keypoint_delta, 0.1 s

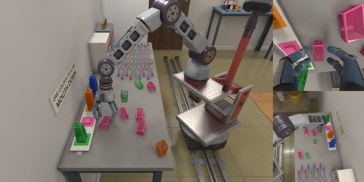R -157 630 606, -6 94 -34, 98 0 -18, 47, tips 19 -31 147, 18 32 146, -18 32 147, -18 -31 147. Base. Camera 680, 0 61 79, 100 0 0

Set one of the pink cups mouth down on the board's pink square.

R500516498509500498491500501t500505500i500495500m500494500r500506500 B500500500
